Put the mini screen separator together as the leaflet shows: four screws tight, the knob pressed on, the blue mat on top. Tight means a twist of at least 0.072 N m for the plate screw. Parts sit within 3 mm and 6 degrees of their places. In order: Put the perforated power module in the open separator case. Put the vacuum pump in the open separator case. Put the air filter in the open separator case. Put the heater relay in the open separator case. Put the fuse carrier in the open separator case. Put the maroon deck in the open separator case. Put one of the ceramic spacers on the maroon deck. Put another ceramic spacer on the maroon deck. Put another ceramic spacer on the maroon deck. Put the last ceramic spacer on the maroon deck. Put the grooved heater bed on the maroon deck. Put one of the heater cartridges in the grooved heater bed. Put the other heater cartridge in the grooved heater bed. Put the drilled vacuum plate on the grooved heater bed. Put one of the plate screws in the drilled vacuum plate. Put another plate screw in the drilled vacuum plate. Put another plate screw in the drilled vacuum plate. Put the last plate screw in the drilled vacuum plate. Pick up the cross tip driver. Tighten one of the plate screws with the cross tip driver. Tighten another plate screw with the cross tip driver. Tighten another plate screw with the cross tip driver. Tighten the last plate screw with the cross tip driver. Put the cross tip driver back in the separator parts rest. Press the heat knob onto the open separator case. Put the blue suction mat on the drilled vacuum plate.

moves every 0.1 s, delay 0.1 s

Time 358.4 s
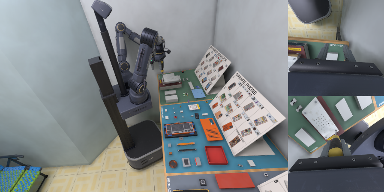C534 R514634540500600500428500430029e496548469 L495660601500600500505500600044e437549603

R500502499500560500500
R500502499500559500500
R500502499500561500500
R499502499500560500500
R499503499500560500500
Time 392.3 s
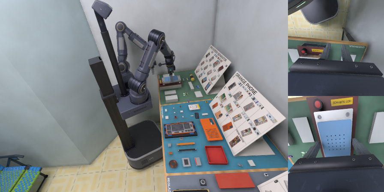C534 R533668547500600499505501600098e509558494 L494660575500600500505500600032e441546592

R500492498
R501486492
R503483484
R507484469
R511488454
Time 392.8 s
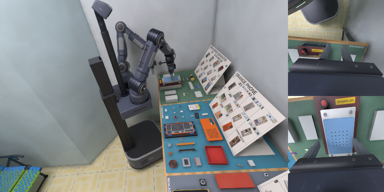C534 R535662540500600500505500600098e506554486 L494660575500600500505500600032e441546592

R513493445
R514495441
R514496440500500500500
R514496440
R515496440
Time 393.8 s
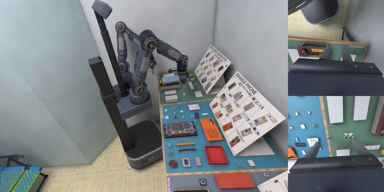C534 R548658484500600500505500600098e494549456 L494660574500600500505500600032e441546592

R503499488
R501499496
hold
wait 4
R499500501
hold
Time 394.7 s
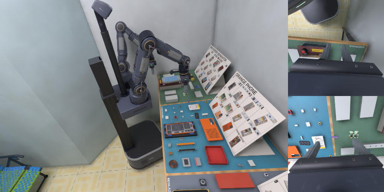C534 R549658481500600500505500600098e494549455 L494660574500600500505500600032e441546592

hold
hold
hold
hold
hold
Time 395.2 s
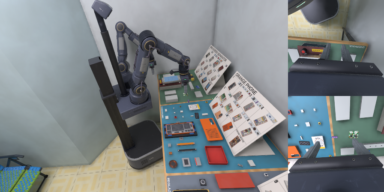C534 R549658481500600500505500600098e494549456 L494660574500600500505500600032e441546592

hold
hold
hold
hold
hold
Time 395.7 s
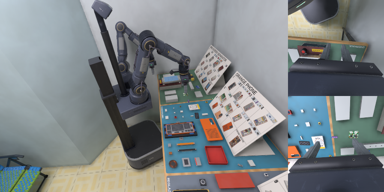C534 R549658481500600500505500600098e494549456 L494660574500600500505500600032e441546592

done
